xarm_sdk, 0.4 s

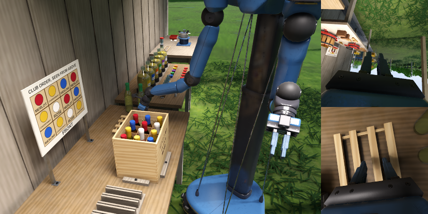R 323 -629 67, 32 -35 -88, -74 -67 0, 46. L 444 393 433, 71 34 -62, -43 90 -1, 20. Base. Camera 1102 623 922, -55 -69 -47, -78 63 -2
right.set_servo_cartesian([323.3, -629.3, 67.5, -179.9, -28.7, -47.7])
right.set_gripper_position(418)
left.set_servo_cartesian([444.2, 392.5, 432.5, -179.4, 51.4, -153.9])
left.set_gripper_position(181)
base.move(0.0, 0.0, 0.0)

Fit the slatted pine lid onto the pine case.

right.set_servo_cartesian([322.6, -630.0, 25.1, -179.9, -28.7, -47.8])
left.set_servo_cartesian([443.3, 390.9, 433.6, -179.5, 51.5, -153.9])
base.move(-0.2, -0.4, 0.0)
